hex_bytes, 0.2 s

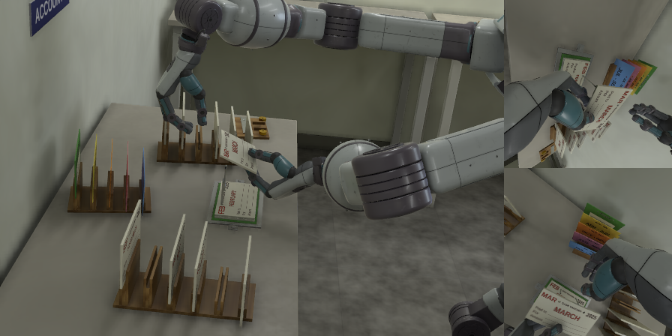R -79 696 1720, 48 88 -2, -88 48 -1, 15, tips 21 40 153, 33 75 155, 9 76 155. L 66 779 1721, -73 -26 63, 40 -91 8, 0, tips 22 -48 153, 34 -66 154, 5 -68 155. Base. Camera 907, 4 42 91, 100 -8 0

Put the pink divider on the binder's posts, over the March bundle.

82F94B7C06517EC7B3E158008008008008008008008008007D07C07D19607E36D9FFF800800800800800800800800800800800800
